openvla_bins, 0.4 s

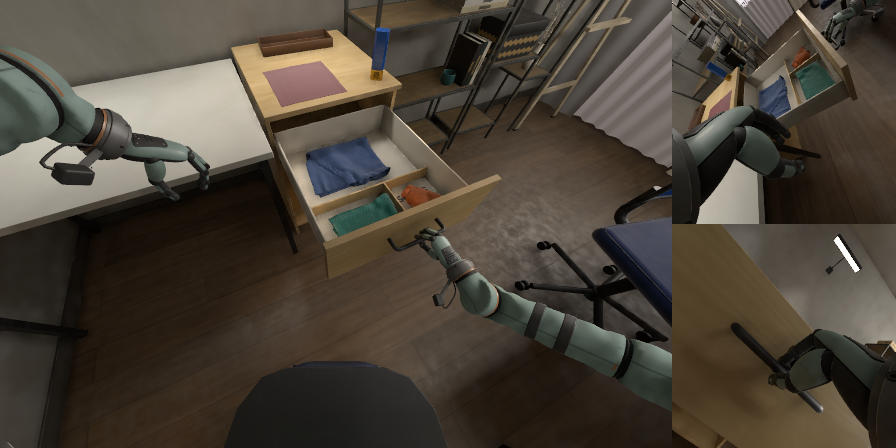R 231 40 619, -32 -24 92, -27 -90 -33, 1, tips 13 30 105, 18 44 106, 3 42 105. L -268 -63 406, -10 61 78, -70 51 -49, 35, tips 13 -15 104, 18 -63 105, 4 -63 105. Base. Head 0 42. Camera 1232, 0 -54 -84

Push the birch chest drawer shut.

128 128 128 128 128 128 0 130 150 117 127 115 120 129 121 124 128 128 128 128 128 128 110 128 128 128 128 128 128 128 128 128 128 128 128 128 128
